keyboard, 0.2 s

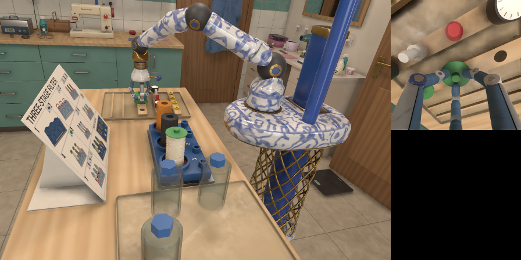R -220 510 1189, 0 100 0, -67 0 -74, 29, tips 0 -22 146, 20 12 146, -19 11 147. Base. Camera 552, 4 49 87, 100 -9 0

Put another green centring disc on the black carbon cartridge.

> x8 thumb 0 4 0 index -4 -1 0 middle 4 -2 0
